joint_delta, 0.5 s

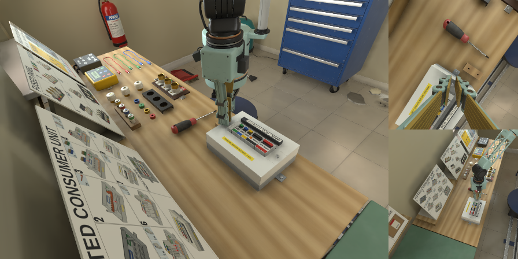R joints -21 39 98 0 43 -69, 775 280 93, 0 0 -100, -100 2 0, 13. Torso joints 41. Base. Camera 1275 465 534, -63 -39 -67, -44 89 -10

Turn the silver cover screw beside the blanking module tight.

R499503492496503038500
